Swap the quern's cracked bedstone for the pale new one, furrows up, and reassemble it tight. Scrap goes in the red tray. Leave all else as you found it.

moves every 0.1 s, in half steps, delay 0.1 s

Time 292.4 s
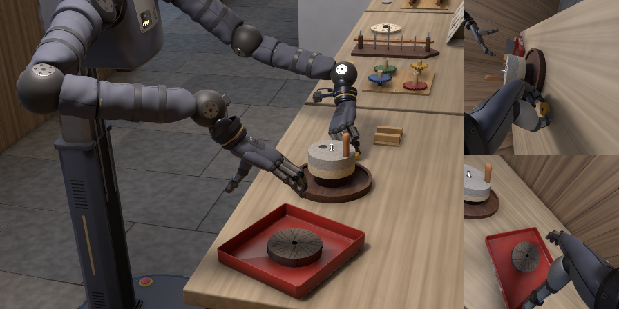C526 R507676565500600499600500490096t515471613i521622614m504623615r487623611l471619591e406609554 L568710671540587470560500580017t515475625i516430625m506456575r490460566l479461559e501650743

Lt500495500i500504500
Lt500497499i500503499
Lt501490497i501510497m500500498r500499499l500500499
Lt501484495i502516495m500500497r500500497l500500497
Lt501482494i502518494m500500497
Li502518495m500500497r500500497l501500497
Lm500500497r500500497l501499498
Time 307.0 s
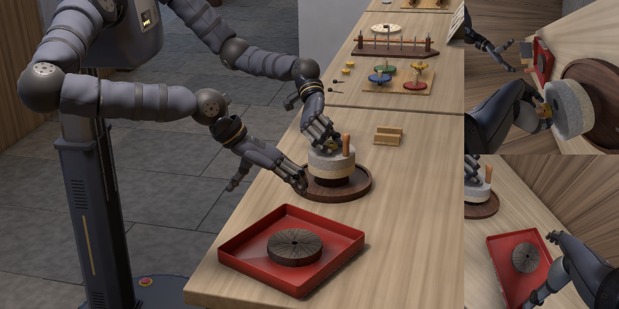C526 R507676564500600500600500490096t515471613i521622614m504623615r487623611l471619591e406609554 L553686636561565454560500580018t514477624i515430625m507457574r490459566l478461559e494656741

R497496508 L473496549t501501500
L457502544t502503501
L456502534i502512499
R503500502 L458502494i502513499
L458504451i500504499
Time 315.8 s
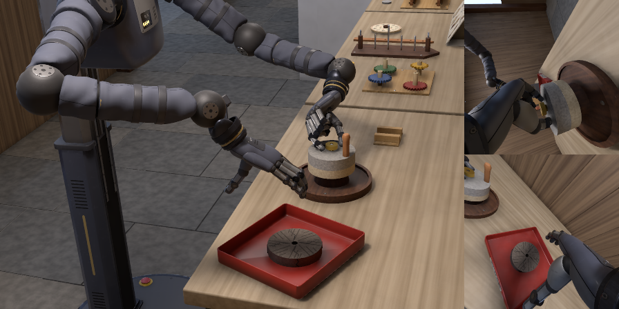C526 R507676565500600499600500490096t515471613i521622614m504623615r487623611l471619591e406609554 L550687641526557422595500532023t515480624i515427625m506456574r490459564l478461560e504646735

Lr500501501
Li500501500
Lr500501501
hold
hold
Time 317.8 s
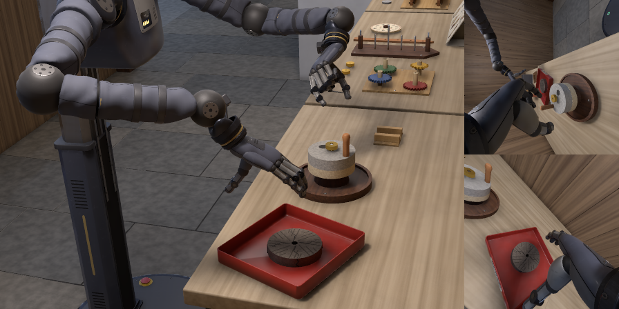C526 R507676565500600499600500490096t515471613i521622614m504623615r487623611l471619591e406609554 L556662665532579447585501552040t515491625i515415625m506456574r490460566l479461559e511635756

L512474522509492504500
L506488509
L502496504502498501500
hold
L500500500
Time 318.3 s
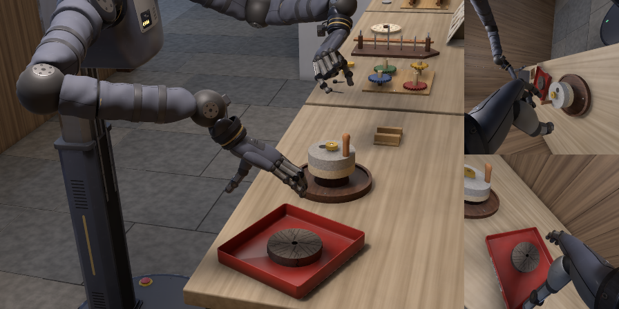C526 R507676565500600499600500490096t515471613i521622614m504623615r487623611l471619591e406609554 L558659668532582453583500556040t515491625i515415625m506456574r490460566l479461559e512632758

hold
hold
hold
hold
hold
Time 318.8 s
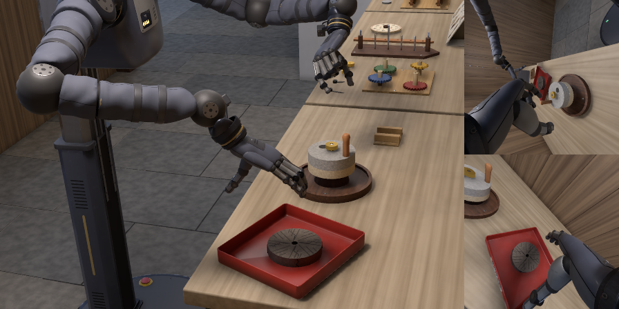C526 R507676565500600499600500490096t515471613i521622614m504623615r487623611l471619591e406609554 L558659668532582453583500556040t515491625i515415625m506456574r490460566l479461559e512632758

hold
hold
hold
hold
hold
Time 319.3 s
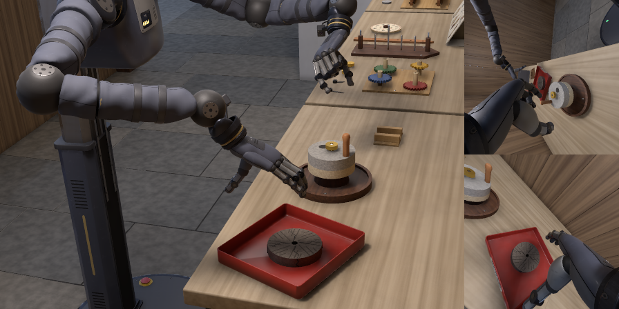C526 R507676565500600499600500490096t515471613i521622614m504623615r487623611l471619591e406609554 L558659668532582453583500556040t515491625i515415625m506456574r490460566l479461559e512632758

done
